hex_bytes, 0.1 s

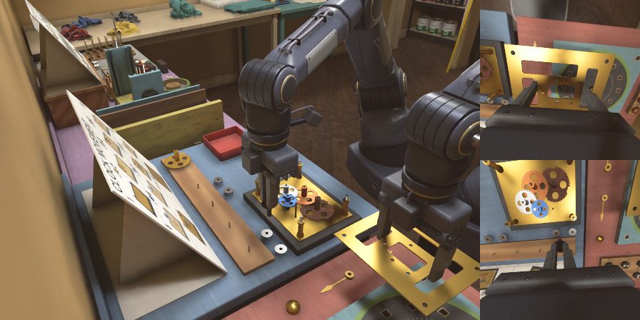R 31 437 531, 0 100 1, 49 1 -87, 11. L 240 449 400, 0 100 0, 50 0 -87, 88. Base. Camera 553, -3 55 83, 100 5 0

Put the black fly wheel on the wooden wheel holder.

74E817886800800800FF38008008008008008004B4800800800
